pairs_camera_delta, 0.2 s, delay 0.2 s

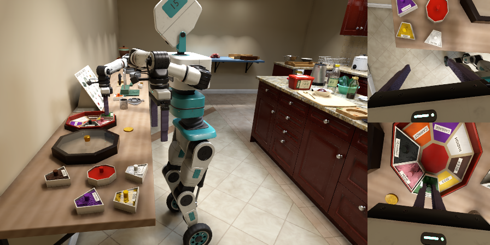R -485 -64 1503, -3 93 37, -37 -36 86, 18. L -93 30 902, -4 93 37, -35 -36 86, 128. Base. Camera 587, 4 -93 -37

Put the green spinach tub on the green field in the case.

R: position x=+1 y=+15 z=+5 rotation rx=-0.3 ry=+0.0 rz=-0.1 grip=+26 | base forward=+0 left=+0 turn_left=+0.0
